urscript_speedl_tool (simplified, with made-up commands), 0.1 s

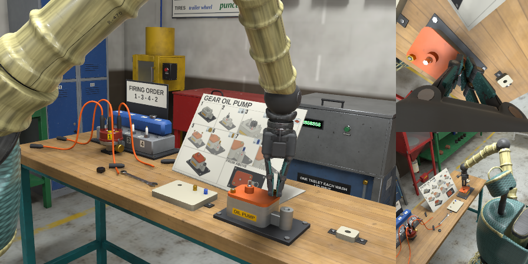R 209 352 909, 0 100 1, 98 0 -19, 8. Camera 447, 1 23 97, 100 -3 0

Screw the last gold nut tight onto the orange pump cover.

speedl(in_tool([-0.008, 0.001, 0.001, 0.01, 0.00, 1.03]), a=5)
rq_move(254)
